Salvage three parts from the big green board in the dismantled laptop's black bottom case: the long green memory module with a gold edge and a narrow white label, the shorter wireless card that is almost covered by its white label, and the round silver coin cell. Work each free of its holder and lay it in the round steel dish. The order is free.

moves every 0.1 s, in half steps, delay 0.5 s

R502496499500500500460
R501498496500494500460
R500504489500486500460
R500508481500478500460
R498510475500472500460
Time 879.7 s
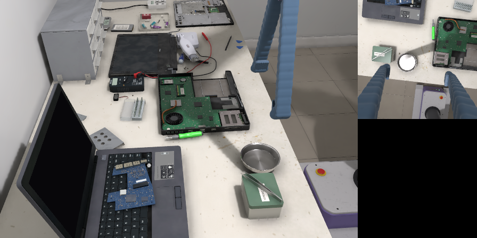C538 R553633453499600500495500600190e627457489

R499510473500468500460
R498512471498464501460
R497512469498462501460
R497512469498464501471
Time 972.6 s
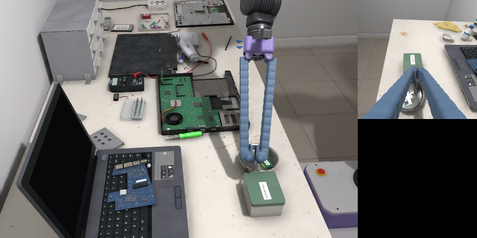C538 R542663424491572431401500512002e592488505

R510492503
R510494503
R510496503
R508496504
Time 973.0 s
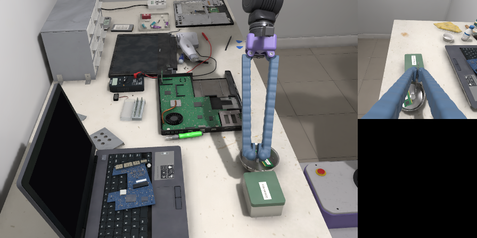C538 R544662424492572431401500512002e593486505

R510496503
R510498505
R510498505
R510498503
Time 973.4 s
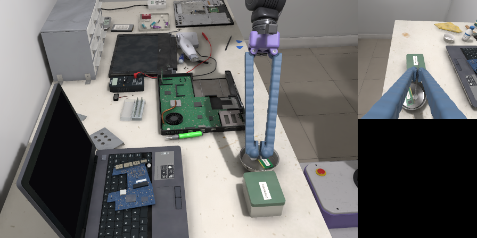C538 R545661425492572431401500512002e594485506

R510498503
R510500505
R510500505
R510498503
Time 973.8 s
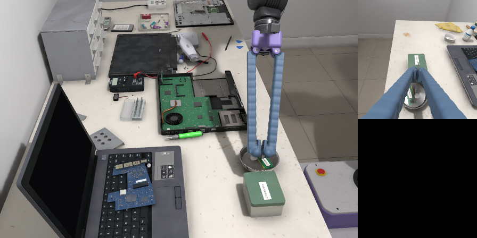C538 R547661426492572431401500512002e594485506

R508494504
R505486502
R503480501
R502484499
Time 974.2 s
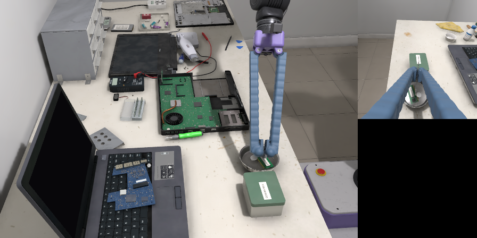C538 R549662427492572431401500512002e594484507

hold
hold
hold
R501494497504494501500
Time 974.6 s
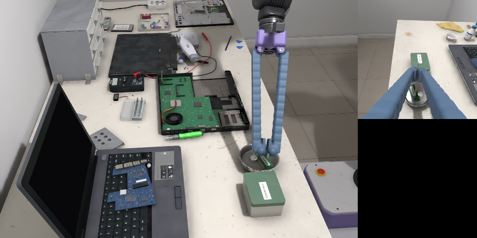C538 R550660427492572431401500512002e595483507

R501494496509490501500
R502494493513486502500
R501492491518482502500
R503490490520478503500
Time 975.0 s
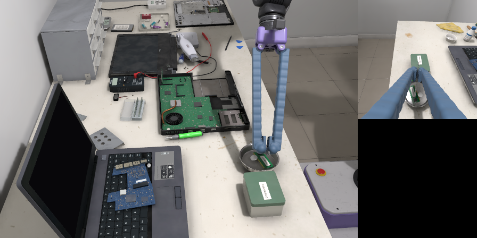C538 R550659427492572431401500512002e596482507

R500490489523478505500
R500490489523478505500
R500490489523476505500
R500492489522476503500
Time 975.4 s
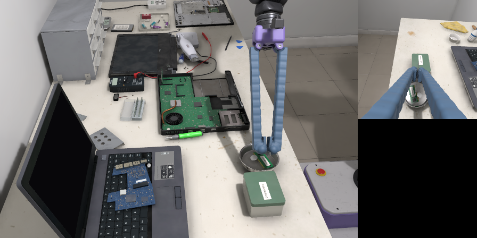C538 R550659426497577436400499503002e599480503

R500492489522476503500
R501492491520478503500
R501490491520480503500
R500492494516482503500
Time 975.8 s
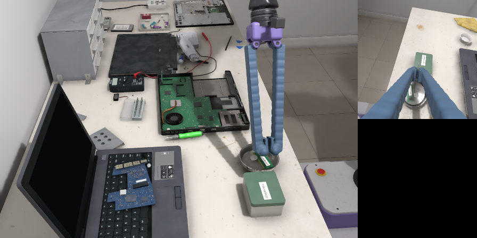C538 R550657423504586449401497486002e603477494

R501494496513486502500
R501496497507492502500
hold
hold
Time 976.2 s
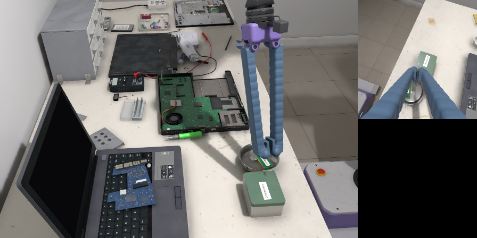C538 R550656421510593465405499469002e606478485

hold
R500498489503496503500
R499500479508488506500
R498502465513482508500
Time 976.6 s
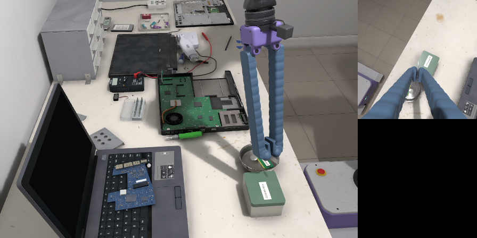C538 R549655420512596474408500460002e607479481

R495502455517478511500
R493504451517474513500
R493506450517472513500
R494508453515476512500
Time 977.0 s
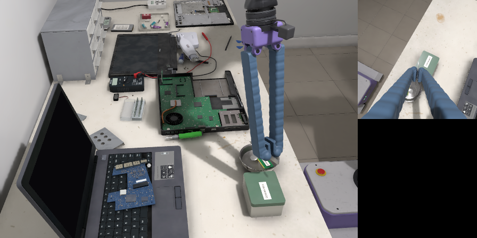C538 R549655419511596475409500458002e608480478

R498512458512482511500
R499520466505490507500
R502524476
R502516487
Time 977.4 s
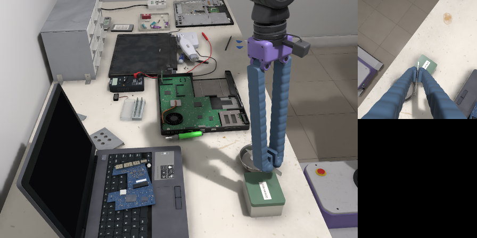C538 R548657409508599489418500442002e611485464

R501502496498500501500
hold
hold
R503484514
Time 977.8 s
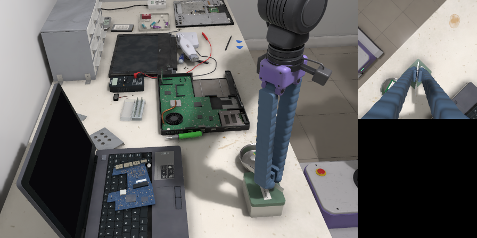C538 R547661401503600498425501434002e612492455

R507470527
R513468536494504496500
R519480536488506489500
R520490533481508483500
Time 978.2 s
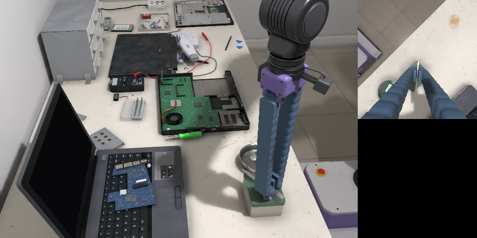C538 R547663399503600497425500433002e612492455

R521494529477512478500
R521498529475514477500
R521502529473512478500
R519504529472512480500
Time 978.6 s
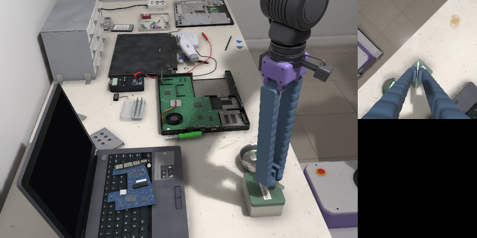C538 R549658405504600494424499435002e612485463

R517510530472512480500
R512522534475510483500
R508532535478508485500
R506530530481506490500
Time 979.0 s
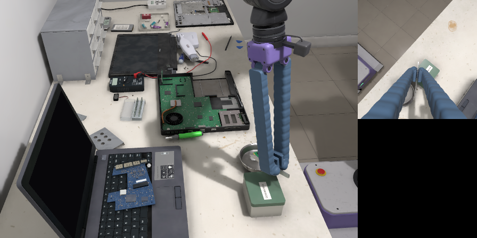C538 R553658412516596476419500442002e605484476

R503524520487506494500
R502514512
R501506504500500500500
R502504499
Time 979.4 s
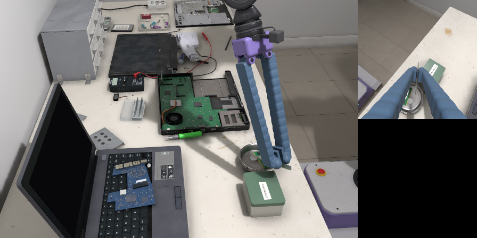C538 R556662419526587457414500449002e594491490

R502504499
hold
hold
hold
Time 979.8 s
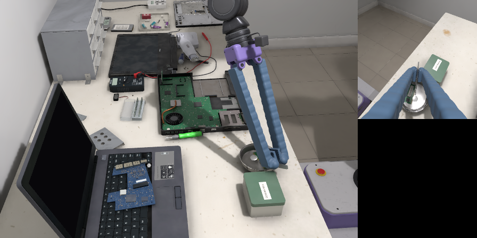C538 R556667423528581449413500452002e589496495

hold
R501496502
hold
R501494502
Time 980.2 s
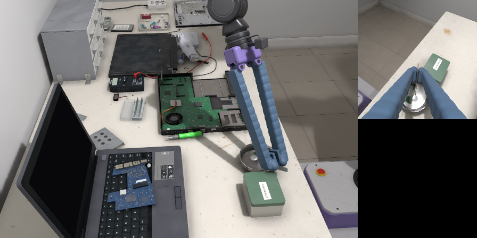C538 R556668423528582450413500451002e589496494

R501494502503500501500
R501494502505500502500
R502494499506500504500
R502494499508500504500
R501494502508500504500
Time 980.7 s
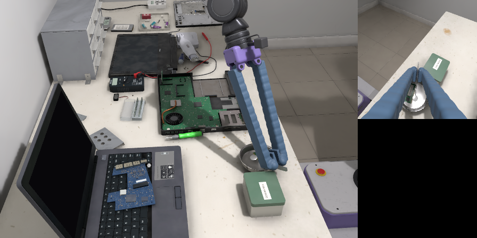C538 R556668423528582450413500451002e589496495

R501494502508500504500
R501496502506500504500
R501496502506500504500
R501496502506500504500
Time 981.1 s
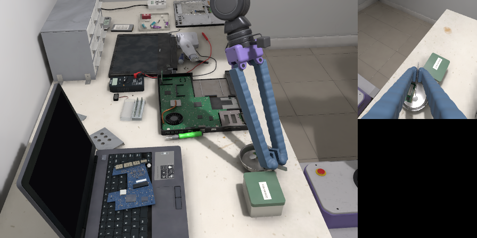C538 R556668423526584453412500452002e591493493

R501496502508498504500
R501498502508498504500
hold
hold
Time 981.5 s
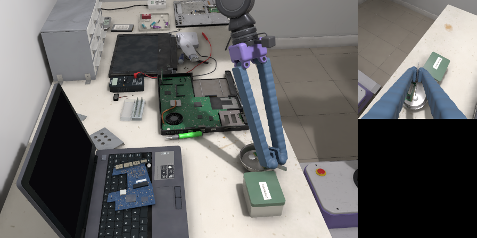C538 R555667424524587457412500452002e594491491

hold
hold
hold
R511496502495490498500
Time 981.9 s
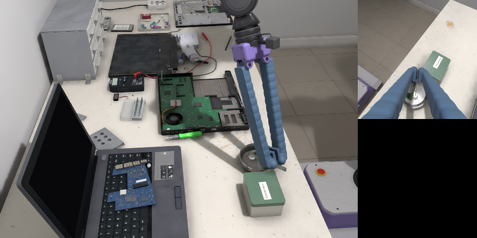C538 R555667424522589461413500451002e596489488

R519496506489478493500
R518498509487472492500
R517498511488468489500
R515500512490470491500
R511502513493474492500
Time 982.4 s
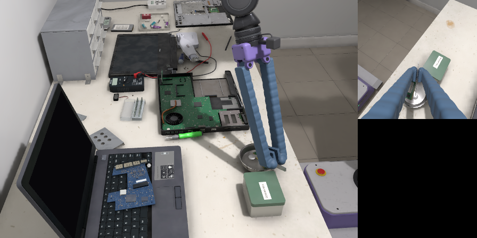C538 R556667424523589461413500450002e595490489

R506500511494480496500
R503500508498488501500
R502500506503494503500
R501502504505498507500
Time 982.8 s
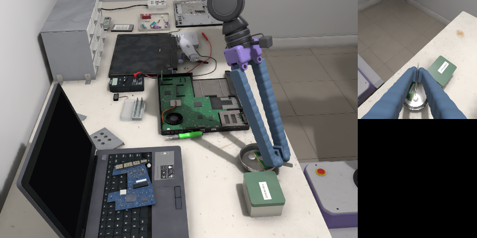C538 R559667426537584460426500432002e588500490

R499504503508500510500
R497504503510500511500
R499504503510500511500
R498504501510500511500
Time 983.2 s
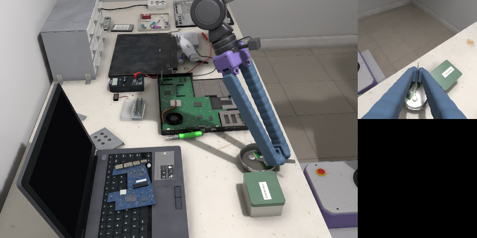C538 R560668428544582463436500424002e586504490

R499504503508500512500
R497502503508500510500
R498500505506500506500
R496500506506500504500
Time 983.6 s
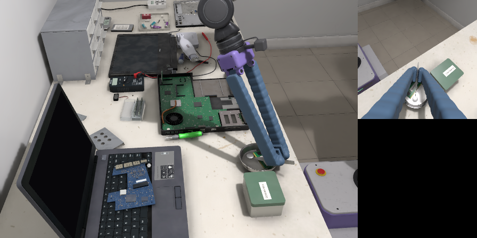C538 R559670429538587468436500423002e590499487

R494500506
R494498506
hold
hold
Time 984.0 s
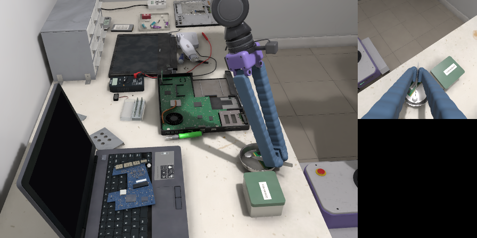C538 R559671429532591473436500423002e593495484

hold
R501494502
R501492502
R499490503
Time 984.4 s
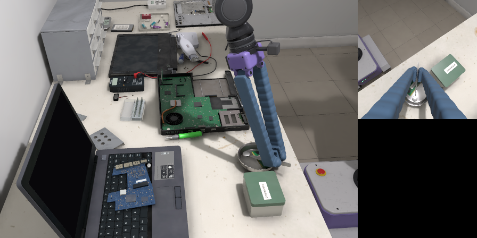C538 R558672430531592475436500423002e593495484

R499490503
R499490503
R499490503
R497488503
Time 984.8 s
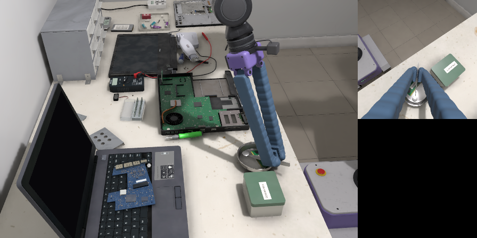C538 R558671430531592475436500423002e593495484

R497490503
R497490503
R495492504
R498494505
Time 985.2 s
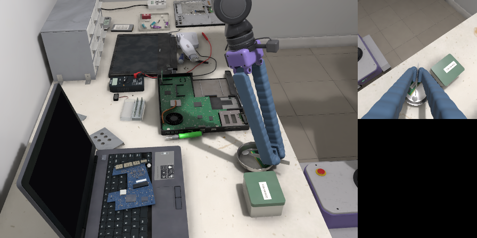C538 R557670431531592475436500423002e594494484

R499496504
R499496503
R497496503
hold
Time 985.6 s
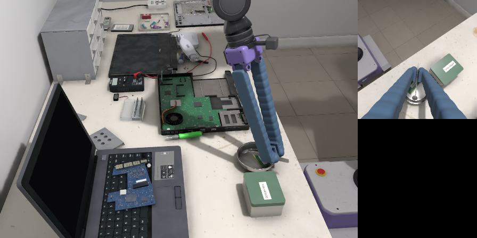C538 R556668431530592475436500423002e594494485

R499498503
hold
hold
hold
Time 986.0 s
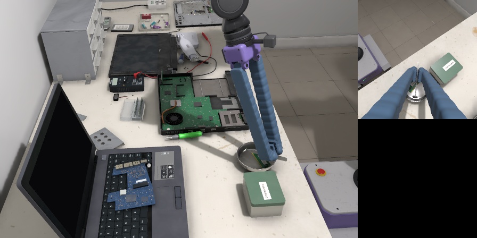C538 R555668432530592475436500423002e593494486

hold
R500496500
R499496503
R498496505
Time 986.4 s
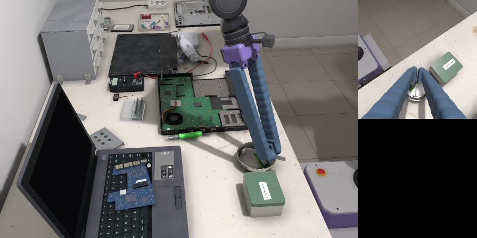C538 R555668433530592475436500423002e593494486

R496496506498500501500
R495496504
R497498503
R497498503
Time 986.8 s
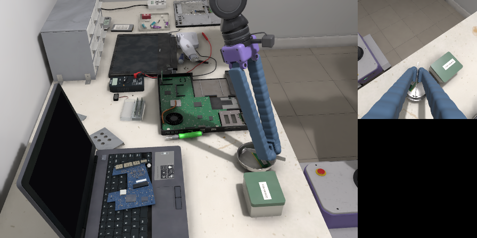C538 R555668433531592475436500423002e593494486

R498498505
R498498505
R499498503
hold
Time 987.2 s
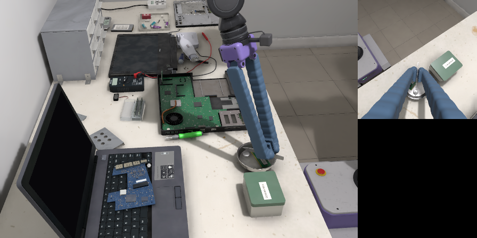C538 R553668434530592474436500423002e592494487

hold
R501496497497506499500
R498492494494512496500
R495488491490518491500
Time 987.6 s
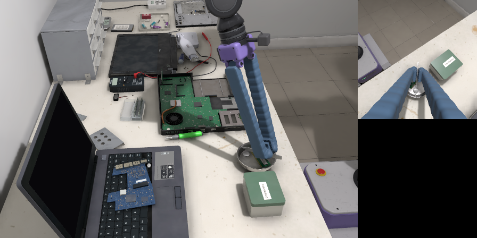C538 R552668434530592474436500423002e592495488

R495486487488524489500
R495488485485528488500
R493488487485530488500
R492490488483530489500
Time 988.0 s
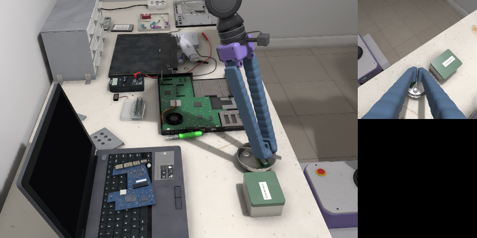C538 R552668434530591472433500425002e591495489

R490490491482532491500
R489490493483532493500
R490490495483532493500
R492494494485528495500
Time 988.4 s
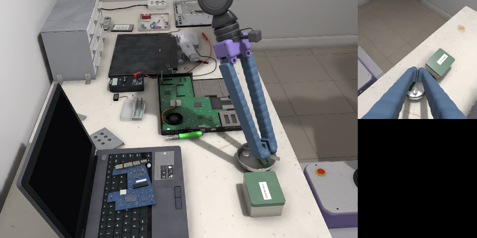C538 R551666431531586459421500439002e588497496

R492494496487524494500
R493494498490520495500
R495496498493514498500
hold
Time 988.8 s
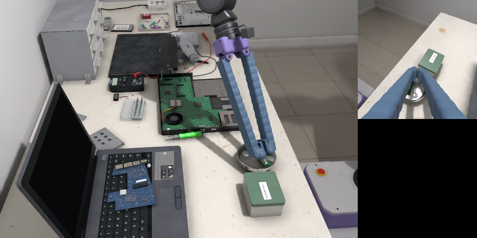C538 R548665429525578442409499459002e586497505

R502496499500502500500
hold
hold
R506498500503492501500
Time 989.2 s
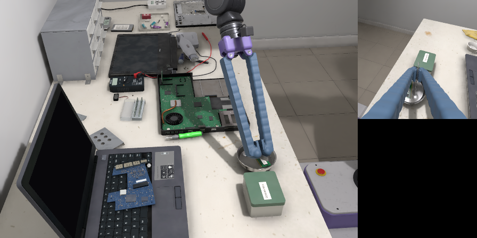C538 R546664429517571432403500476002e585497510

R511500500505486502500
R516502498508478504500
R519504500510472505500
R522506501512468504500
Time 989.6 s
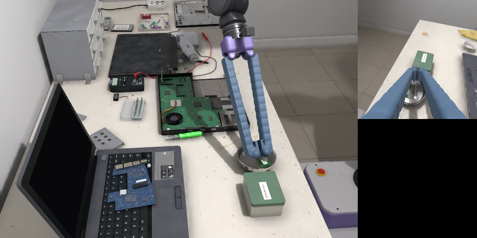C538 R546664428516571431403500477002e585497510

R522506501512466504500
R522506503513466506500
R522508503513466506500
R522508503512468509500
